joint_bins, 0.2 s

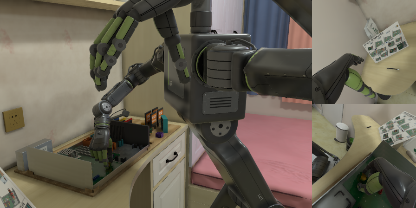R joints 32 68 -67 114 89 -41 -37, 304 -208 38, -16 5 -99, 36 93 -1, 21, tips 15 22 124, 15 72 125, 7 44 74, -10 40 66, -22 39 60. L joints 89 104 -40 120 104 -96 21, 283 429 474, 0 -2 -100, -100 0 0, 96, tips 15 12 123, 21 -106 124, 4 -106 125, -13 -107 122, -28 -104 102. Torso joints 458. Base. Camera 356 795 531, -23 -94 -25, -97 24 -1

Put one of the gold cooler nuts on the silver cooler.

116 137 124 156 43 152 177 57 128 128 128 128 128 128 128 128 128 128 128 128 128 128 128 128 128 128 128 128 128 128 255 128 128 128 128 128 128 128 128 128 128 128 128 128 128 128 128 128 128 128
